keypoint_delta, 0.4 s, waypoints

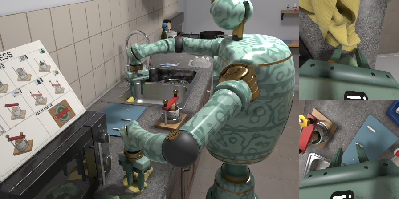R -79 540 1359, 0 100 0, -89 0 -45, 42. L -77 698 857, 0 100 -1, 79 0 -61, 43. Base. Camera 726, -1 39 92, 100 4 0

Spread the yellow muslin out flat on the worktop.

R500500500 L499507499499500500499499500 B500500500
